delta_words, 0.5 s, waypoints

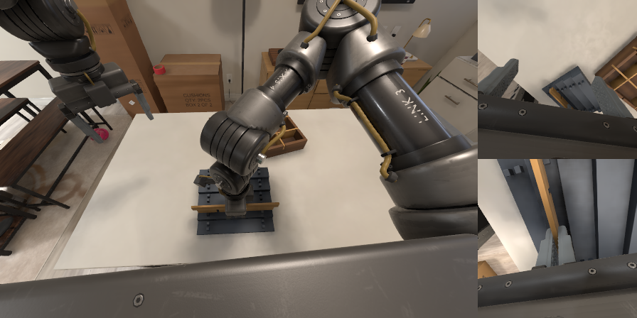R -9 470 168, 0 100 0, -4 0 100, 5. L -275 259 293, 0 100 0, 74 0 67, 110. Base. Camera 536, 0 80 59, 100 0 0

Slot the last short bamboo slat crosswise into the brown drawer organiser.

R right 10 up 60 away 90 ccw 24 close 5 L right 1 up 1 away 1 B500500500
